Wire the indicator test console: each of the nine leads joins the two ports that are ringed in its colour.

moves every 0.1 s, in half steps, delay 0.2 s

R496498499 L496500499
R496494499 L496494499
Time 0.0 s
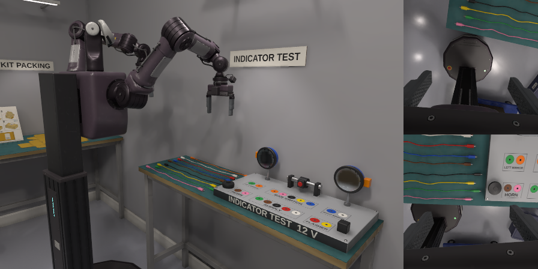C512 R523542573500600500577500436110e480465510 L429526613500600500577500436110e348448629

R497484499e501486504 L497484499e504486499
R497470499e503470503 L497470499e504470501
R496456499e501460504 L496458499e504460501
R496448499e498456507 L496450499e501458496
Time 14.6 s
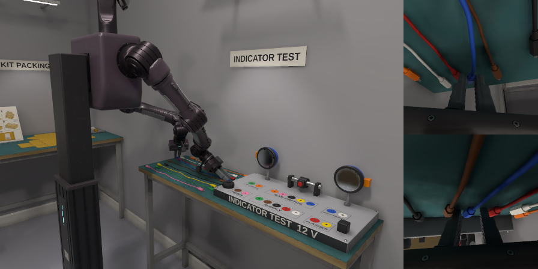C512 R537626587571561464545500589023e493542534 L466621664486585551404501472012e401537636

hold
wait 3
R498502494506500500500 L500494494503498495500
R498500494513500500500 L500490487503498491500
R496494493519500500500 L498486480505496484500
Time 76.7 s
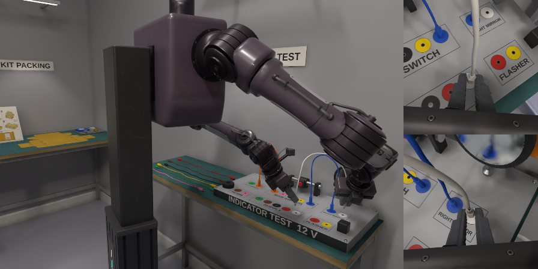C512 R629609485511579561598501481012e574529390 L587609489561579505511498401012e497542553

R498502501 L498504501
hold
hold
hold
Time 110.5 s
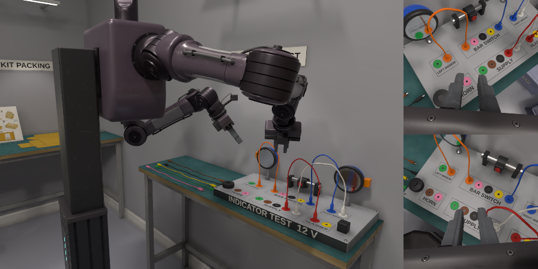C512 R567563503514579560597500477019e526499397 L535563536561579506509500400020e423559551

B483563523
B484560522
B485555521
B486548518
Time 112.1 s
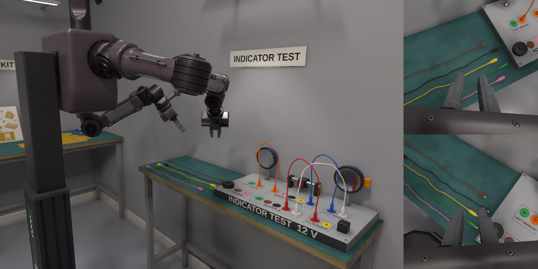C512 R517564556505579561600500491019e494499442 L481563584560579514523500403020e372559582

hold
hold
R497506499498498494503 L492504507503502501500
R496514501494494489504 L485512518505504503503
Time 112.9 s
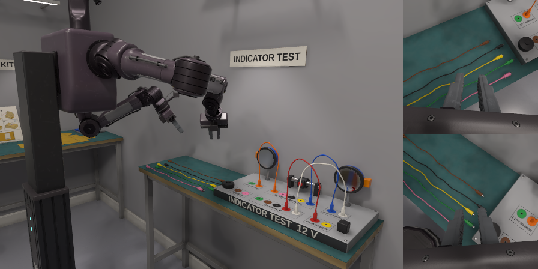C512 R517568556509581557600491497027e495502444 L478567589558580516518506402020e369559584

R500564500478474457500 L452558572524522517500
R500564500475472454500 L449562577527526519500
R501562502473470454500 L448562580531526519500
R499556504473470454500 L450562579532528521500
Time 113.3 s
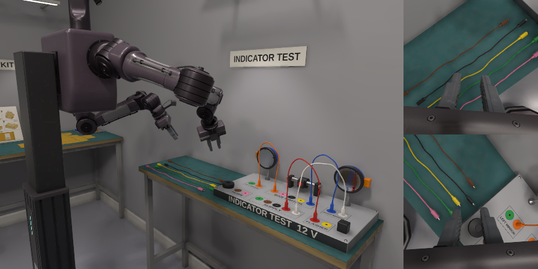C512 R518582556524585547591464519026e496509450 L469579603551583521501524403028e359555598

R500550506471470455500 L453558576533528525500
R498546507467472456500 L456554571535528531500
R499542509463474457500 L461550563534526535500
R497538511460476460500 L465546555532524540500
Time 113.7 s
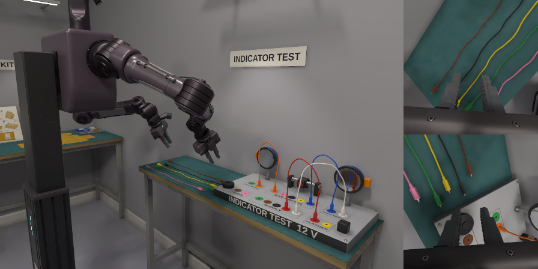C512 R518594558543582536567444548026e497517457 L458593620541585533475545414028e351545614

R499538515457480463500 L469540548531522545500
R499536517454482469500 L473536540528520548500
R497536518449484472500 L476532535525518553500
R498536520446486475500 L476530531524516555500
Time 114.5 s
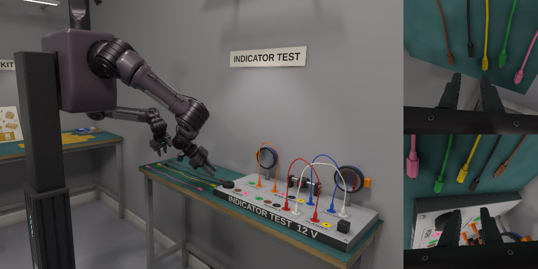C512 R519611565573569498525476594026e490535492 L447610640493579561420532450028e372544613

R496512508475498495500 L483516520513510540500
R497508505484498497500 L486512515510508530500
R498504501493498498500 L490508509507504521500
L491506505504502513500
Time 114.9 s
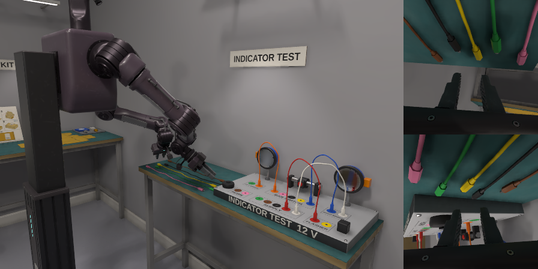C512 R518616568577562484521498598026e485539503 L443615645474566570409507459028e384542610

R499498498500500500500 L494500502502502508500
hold
L499498498
hold
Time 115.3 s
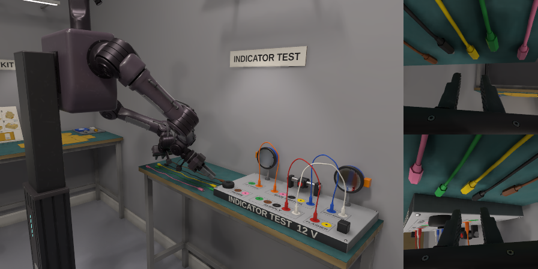C512 R518616568577562484521500598026e485539503 L441616646469561573408500461028e386541609

L499500498
L497506497
L499514496
L499526496499500498500
L499534498
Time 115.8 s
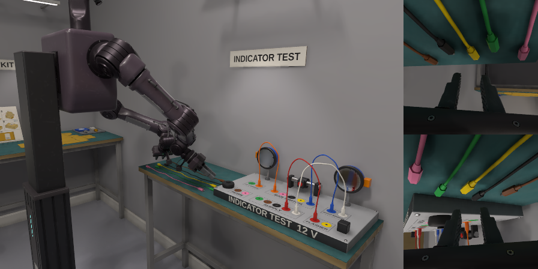C512 R518616568577562484521500598026e485539503 L442618646469561573408500461028e388541608

L497532499
L499526498
L497518499
L497510499
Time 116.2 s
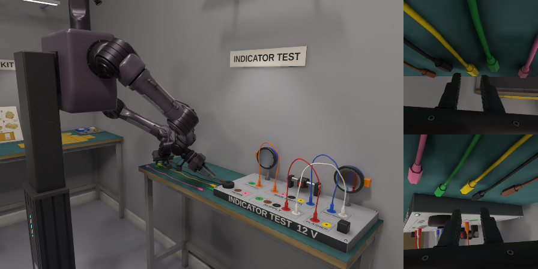C512 R518616568577562484521500598026e485539503 L442624646469562573408500461028e390540607

L497506499499500498472
hold
hold
hold
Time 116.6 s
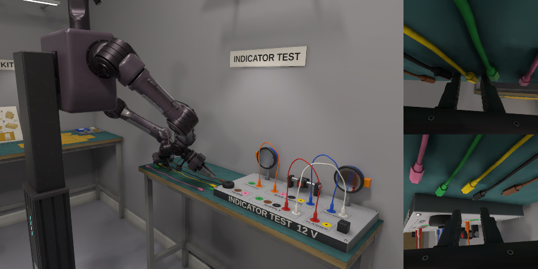C512 R518616568577562484521500598026e485539503 L442626646469561573408501461028e392540606

hold
hold
hold
R500500500500502500500 L500498500492502496500
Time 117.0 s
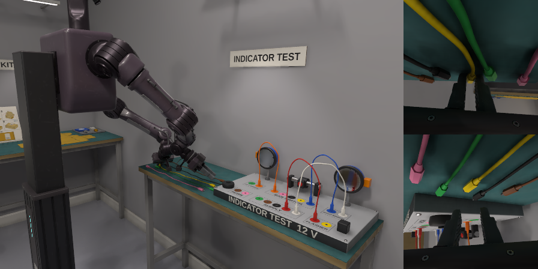C512 R518616568577562484521500598026e485539503 L442626645469561573408500461012e392540606

R500500500500504500500 L501488497487504494500
R497502499500512500500 L503478495480508492500
R495504497500520500500 L504474492474510490500
R496508495500524500500 L503478491469510489500e468490531
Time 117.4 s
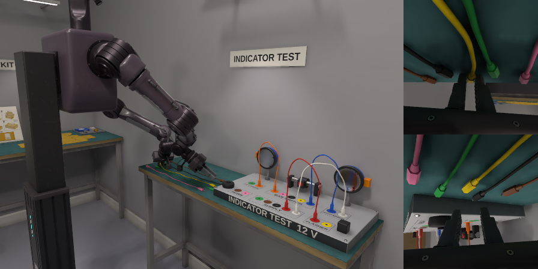C512 R519617568576562482523500597026e484539504 L443625645473567569407500463012e389540608

R497510497500526500500 L505484490467510490500e476486529
R499508496500522500500 L504488494477508493500
R499504498500516500500 L503494497486506496500
R499502496 L501498496493502498500
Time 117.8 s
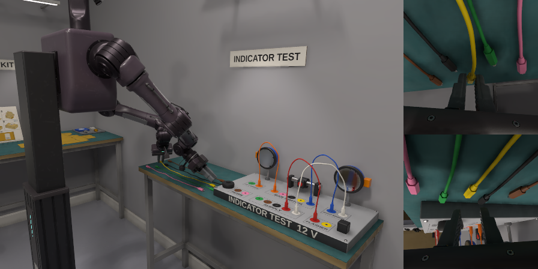C512 R518619568572562468541500591026e479542509 L444621644484582554405501470012e381539615

hold
L499498496500500500500
hold
hold
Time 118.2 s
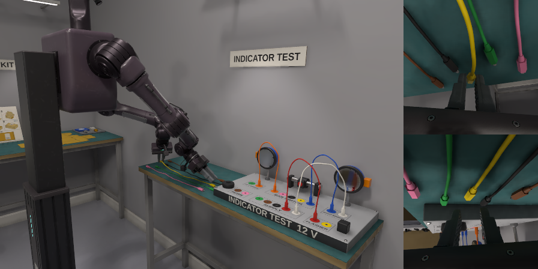C512 R518620568570562464545500589026e477542512 L444621644485585551404500472012e379538616

R498506501 L497498499
R497516503
R495526504501500497500
R494530502
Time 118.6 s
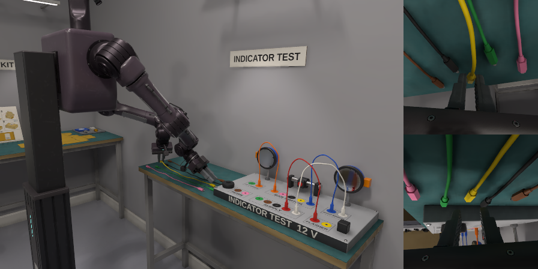C512 R518622568570562464545500589026e476542513 L444621643486585551404500472012e379538616

R496522499
R499510498
R499504498
hold
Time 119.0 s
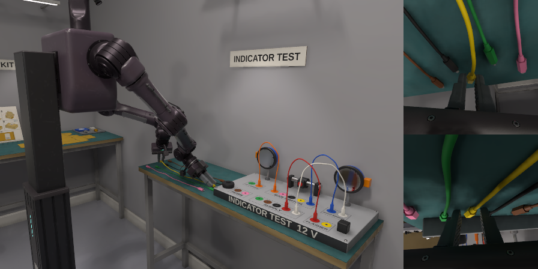C512 R518626569571561464545500589027e474541517 L444620644486585551404500472012e379538616

hold
R499504498501500502473
hold
hold
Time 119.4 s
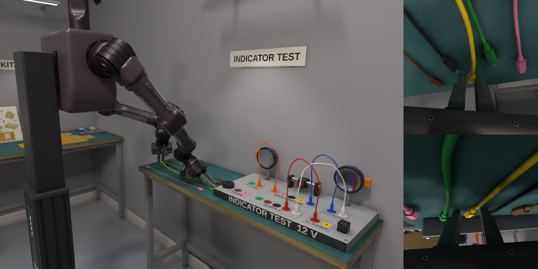C512 R518626569571561464546500589027e474541518 L444621643486585551404500472012e379538616

hold
hold
hold
hold
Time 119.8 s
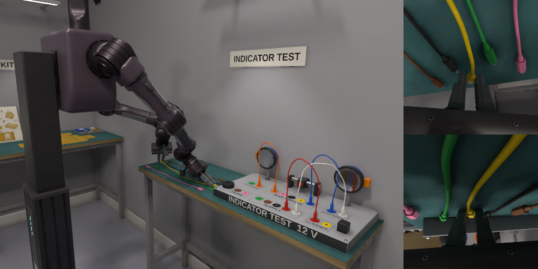C512 R517626569571561464546500589012e474541518 L444620643486585551404501472012e379538616

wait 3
R501502496506500500500 L500494494503498495500
R501498496515500500500 L501490489505496488500
R498492492523502499500 L501486483507494481500
R497484490528504497500 L500478475508494472500
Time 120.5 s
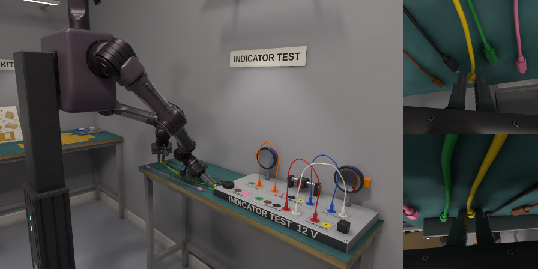C512 R517626569571562465546497589012e475542515 L444620643487585551404503471012e377538617

R496476489537504497500 L502470466509492463500
R494470487545506496500 L504462459511488455500
R493466485550506499500 L506456454508488447500
R495462485555506501500 L511450450503490442500
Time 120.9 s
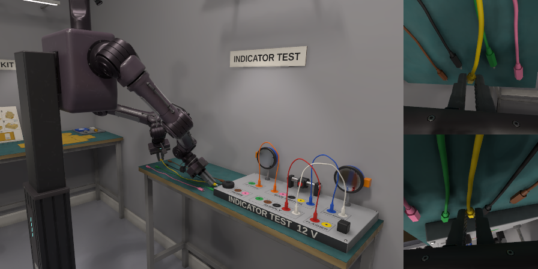C512 R517622567571567480548475584012e483541499 L445615637504582557410528466012e365537621

R495460485558508504500 L515446449496492442500
R497458484557508509500 L517442448489492445500
R497456484555508514500 L521438449477494449500
R497452484554510516500e529442426 L526438452470496453500
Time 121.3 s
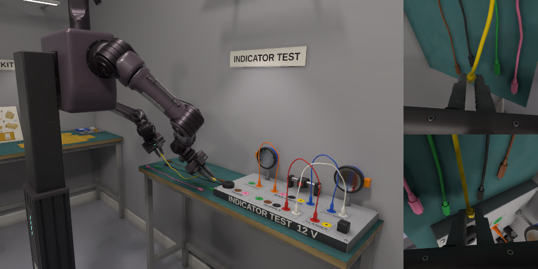C512 R516614564569572505553444563012e493532480 L448604626533574559433562460012e358523632

R494450483551512521500e518446425 L530438457462494460500e468474512
R497446484548512526500 L533438460455494466500
R497442484544516532500 L538440462449492472500
R498438486541518535500 L540442466447488479500
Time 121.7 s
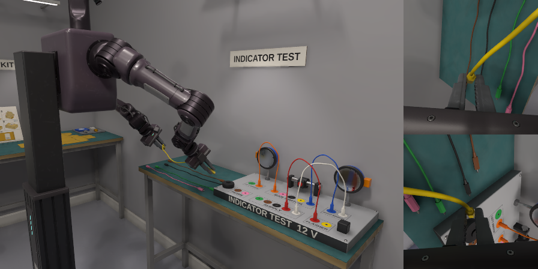C512 R515605561561574527565433537012e497523468 L453592618553572545455569444012e353517635

R499436490538520538500 L541446472446482488500e518512496
R500432494534524540500 L542448474447476492500e537510498
R497428499531526543500 L543450476449468493500e549514495
R496424499527526544500 L543454476455464496500e558518492
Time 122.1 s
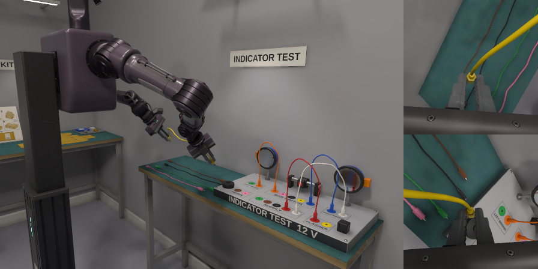C512 R515590558544577545586449503012e495512450 L464577610562576519474543414012e352520634

R494424502524526541500 L539458477461462496500e563514488
R493430504520526536500 L535462478467462496500
R494440506516522531500 L528468483476466497500
R494450506512518525500 L521476487483472499500
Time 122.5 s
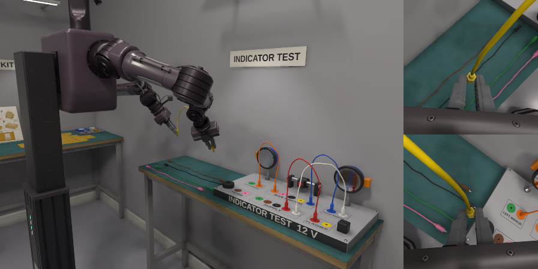C512 R515574558529579553595480478012e495504445 L473568604561578511501513401012e364523632

R496462506509514516500 L513484489489480497500
R495476504507508510500 L508488493493486498500
R494486502504504505500
L498496501500498500500
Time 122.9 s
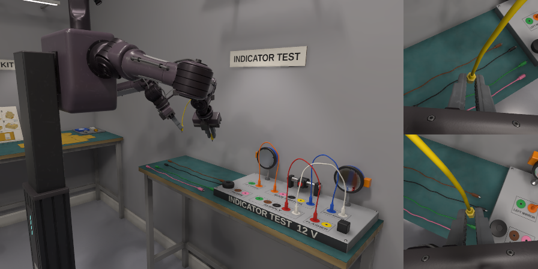C512 R514564559523579557594498465012e495501444 L478564602560579513520501402012e372525629

hold
hold
L497500499
hold
hold
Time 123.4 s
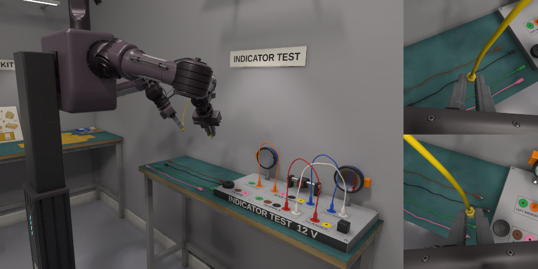C512 R514563560522579558593500464012e495501444 L478563602560579514522500402012e373525629

R496498501
hold
hold
R498498501
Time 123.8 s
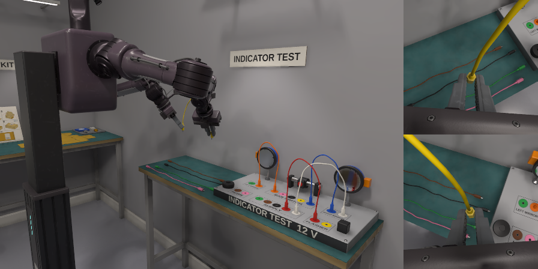C512 R514563560522579558593500464012e495502445 L479563601560579514522500402012e373525629

hold
B501498499
B502493497
B504485494
B506477491
B509470488
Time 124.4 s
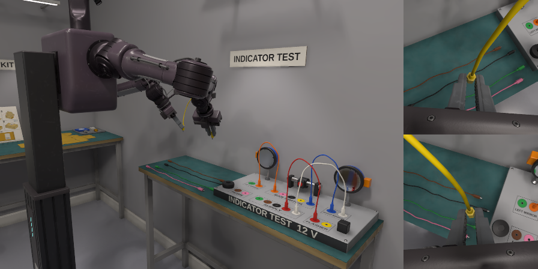C512 R515563558523579557593499464012e498502442 L480563600560579513521500402012e377525628

B510463484
B512457482
B513451480
B514447478
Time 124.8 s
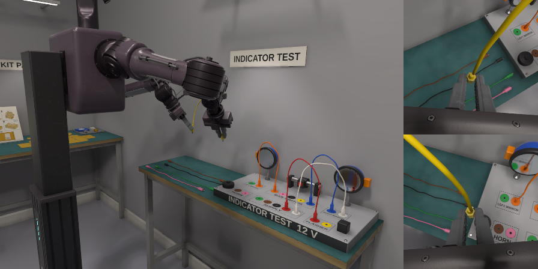C512 R530563545525579556591499460012e508502428 L497563588561579511517500401012e396525619

B515444477
B515443476
B515441475
B516440475
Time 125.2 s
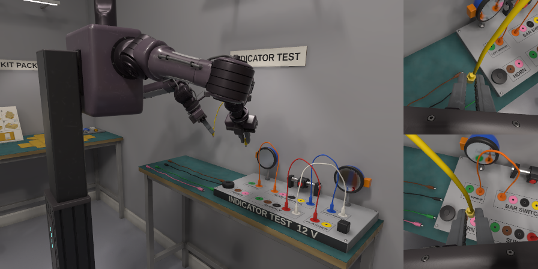C512 R553563522529579555589500454012e523502406 L522563567561579507510500401012e424525605

B516441476
B515444477
B514447477
B513451479
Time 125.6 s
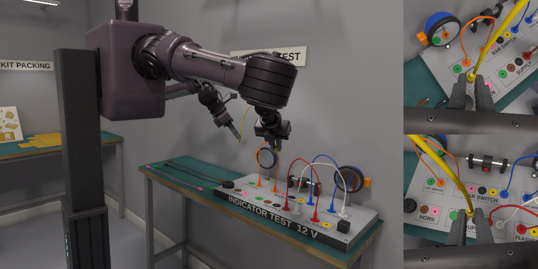C512 R576563494533579552585500447012e537502381 L549563541561579502503500400012e454525587

B512455481
B510461484
B509468487
B507475490
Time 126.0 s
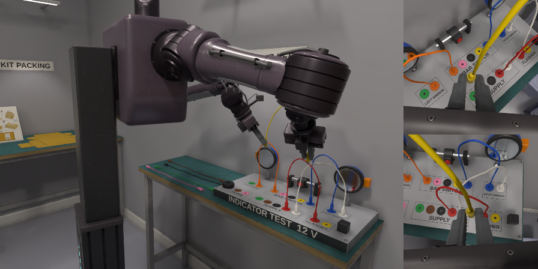C512 R593563470536579550581500442012e547502361 L569563519561579498497500400012e475525571

B505482492
B503490495
hold
hold
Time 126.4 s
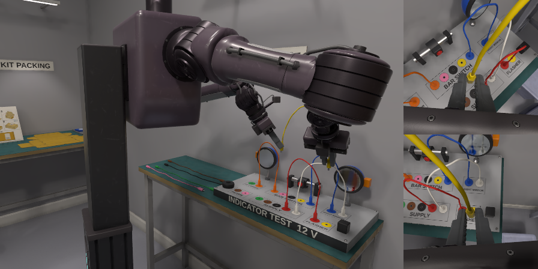C512 R600563458537579549580500439012e550502353 L578563508561579496494501400012e484525565

B500500500
hold
hold
hold
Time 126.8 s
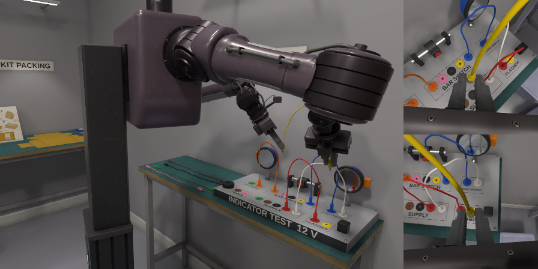C512 R600563459538579549580499439012e550502353 L578563509562579496493500400012e484525564

hold
hold
R493506504 L501502508
R493516504 L509510514
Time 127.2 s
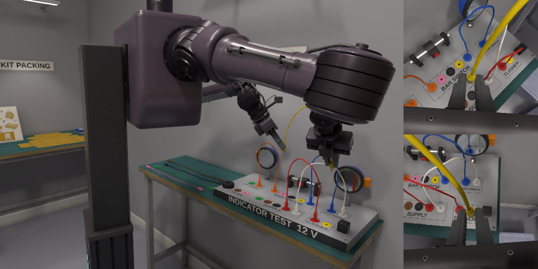C512 R601563458538579549579500439012e550502353 L578563508561579496493500400012e485525564

R495530504 L519522519498500501500
R497542505 L526532521
R501556510501500502500 L532546521497500499500
R502568514 L536560522
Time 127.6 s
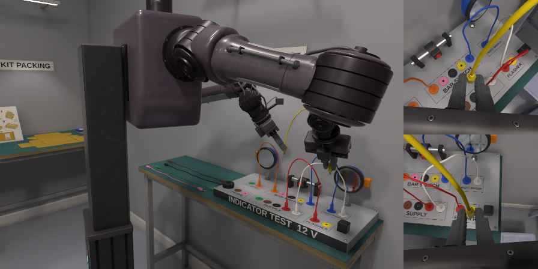C512 R600568459538579549580500439012e550504353 L582567511561579496494500400012e484525564

R508578518 L540574519
R511584522 L541582516497500499500
R512586524 L537590509e518514477
R514584523 L532592502e524516471
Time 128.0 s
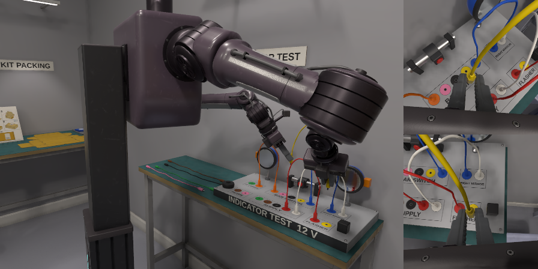C512 R602585462537579549580501439012e552513358 L591581515561579495493499400012e484529561

R513576521 L529584499e525518467
R510562518 L522574495e523518465
R506548513 L516558497e521514468
R503536510 L510544497e517510474
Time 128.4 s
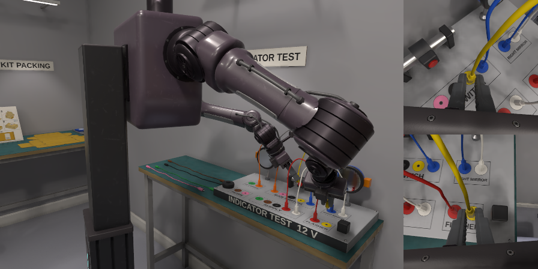C512 R605603467537579549580501439012e553523366 L598601516561579494494498400012e489532555

R502524506 L506528498
R499512504 L500516500
L498504501
R496498501 L498500501
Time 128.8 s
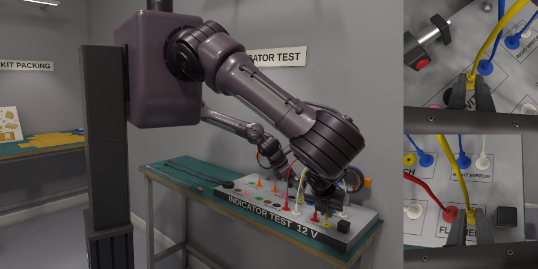C512 R607610469537579549579501439012e553526369 L601610515561579494493498400012e491534552

hold
R498498501
R498500501 L498498501
R500506500 L498504501502498499500
R499512498503498501500 L497510499
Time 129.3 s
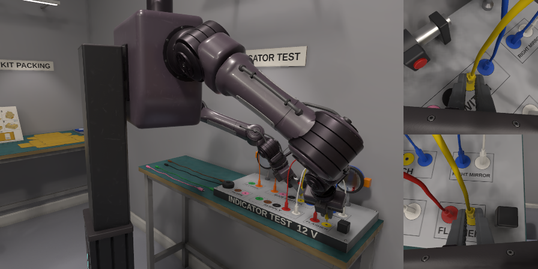C512 R607611469537579549579501439012e553527369 L601611515561579494494498400012e491534551

R497512499 L497512499
R498510501 L498510501
R498510501 L496510501
R496512499498500501500 L494512500
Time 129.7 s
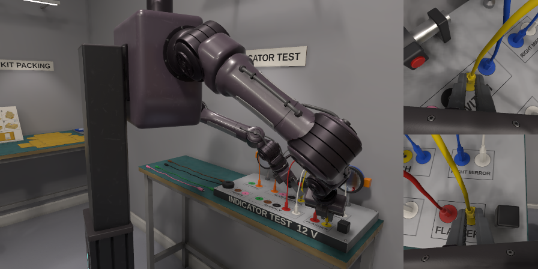C512 R607614469536579550580502440012e552528370 L601613515562579496494499400012e491535550

R494514496 L494512502501500502500
R494518496497500503500 L494516502501500504500
R495518497 L494514502
hold
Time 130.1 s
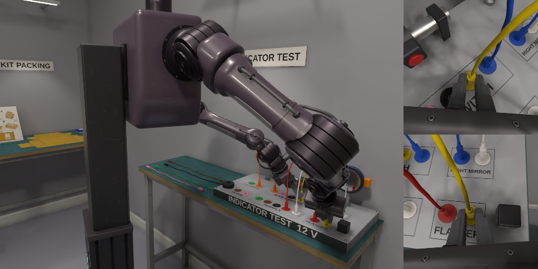C512 R607615469536578551580502440012e552528371 L601615515562579496494499400012e492536549

hold
R494518496494500502500 L492518502
R494524494 L490522503500500506500
R494528494495500504500 L490524503
R494530494494500506500 L489524504
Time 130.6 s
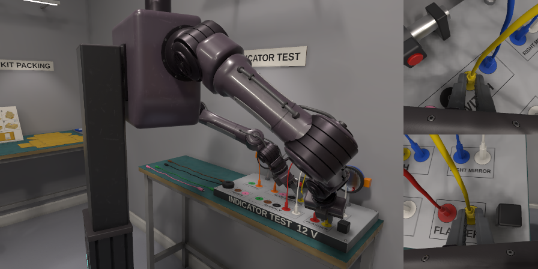C512 R607615469536578550580502440011e552529371 L601615515562578496495499400012e492536548

L489522504502502508500
R491522492
hold
hold
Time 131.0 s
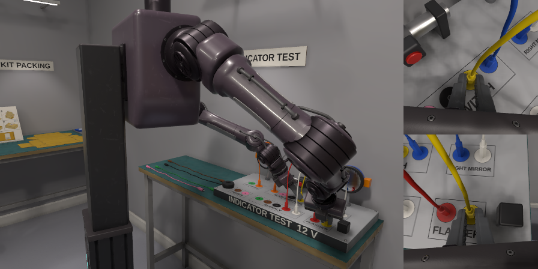C512 R607616469536579550580502440011e552529372 L601616515561579496494499400012e492536548

R491524492 L489524504
hold
R494514496497500503500 L492512502501500504500
R497502499500500500510 L496500501500498500510
R498498501500500500508 L498498501500498500508
hold
